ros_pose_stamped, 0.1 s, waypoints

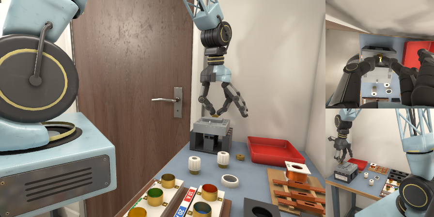R 642 83 140, 12 4 -99, 56 -83 3, 3, tips 0 -12 175, 30 107 170, 0 14 177, -30 106 171. Camera 88 -397 264, 53 83 -17, 84 -54 0
pose: {position: {x: 0.6422, y: 0.0830, z: 0.1402}, orientation: {x: -0.955, y: -0.291, z: -0.063, w: 0.003}}
gripper: {position: 0.0032}
thumb: {thumb_x: 0.0000, thumb_y: -0.0121, thumb_z: 0.1748}
index: {index_x: 0.0303, index_y: 0.1065, index_z: 0.1698}
middle: {middle_x: 0.0000, middle_y: 0.0145, middle_z: 0.1771}
ring: {ring_x: -0.0303, ring_y: 0.1059, ring_z: 0.1710}

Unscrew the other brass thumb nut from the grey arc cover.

pose: {position: {x: 0.6428, y: 0.0823, z: 0.1371}, orientation: {x: -0.886, y: -0.450, z: -0.105, w: 0.035}}
gripper: {position: 0.0000}
thumb: {thumb_x: 0.0000, thumb_y: -0.0061, thumb_z: 0.1718}
index: {index_x: 0.0303, index_y: 0.1031, index_z: 0.1715}
middle: {middle_x: 0.0000, middle_y: 0.0024, middle_z: 0.1721}
ring: {ring_x: -0.0303, ring_y: 0.1036, ring_z: 0.1718}
